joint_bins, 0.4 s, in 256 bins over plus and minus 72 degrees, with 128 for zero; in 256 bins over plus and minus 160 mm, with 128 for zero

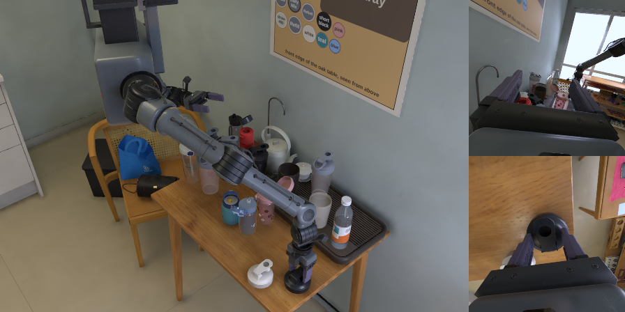R joints 70 46 -123 49 -42 17 -103, 488 -529 52, 0 0 -100, 47 -88 0, 56. L joints -8 71 -67 131 44 24 -150, 310 146 353, 70 -69 18, -70 -71 1, 94. Torso joints 537. Base. Camera 87 -1533 1410, 14 77 -62, 98 -19 -2

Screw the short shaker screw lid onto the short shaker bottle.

128 128 128 128 128 128 128 151 128 128 128 128 128 128 128 255 128 128 128 128
